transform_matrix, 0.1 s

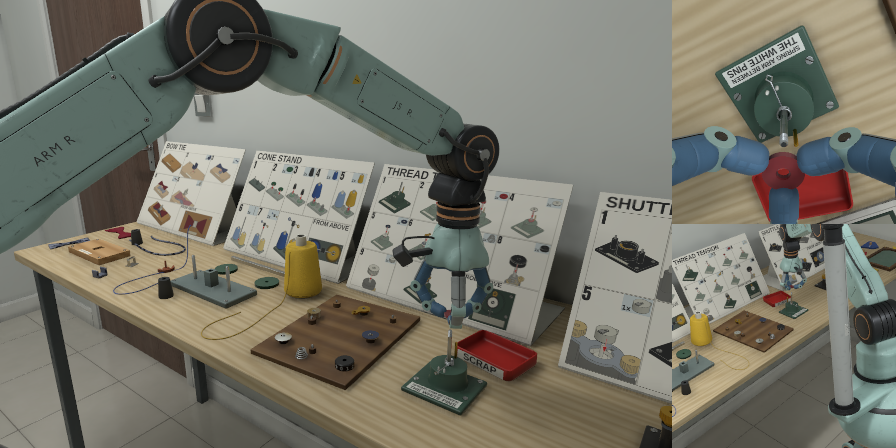R 578 -164 112, -1 0 -100, 73 68 -1, 20, tips 0 -18 132, 15 9 132, -15 9 132. Camera 20 -565 459, 62 74 -28, 76 -65 -2
matrix: -0.685 0.729 -0.012 0.578 0.729 0.685 -0.001 -0.164 0.007 -0.009 -1.000 0.112; gripper: 0.020; thumb: 0.000 -0.018 0.132; index: 0.015 0.009 0.132; middle: -0.015 0.009 0.132

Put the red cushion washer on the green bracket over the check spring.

matrix: -0.678 0.735 -0.004 0.577 0.735 0.678 -0.005 -0.163 -0.001 -0.006 -1.000 0.105; gripper: 0.005; thumb: 0.000 -0.017 0.131; index: 0.012 0.007 0.129; middle: -0.012 0.007 0.129
